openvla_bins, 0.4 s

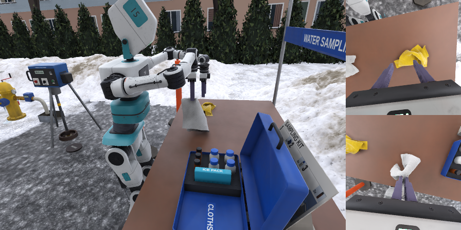R 119 -103 1225, 6 90 42, -11 43 -90, 8. L 237 -163 1552, 6 91 41, 25 -41 87, 70. Base. Camera 667, -5 -91 -42

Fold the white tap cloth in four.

129 130 122 128 129 128 12 128 128 128 128 128 128 139 128 128 128
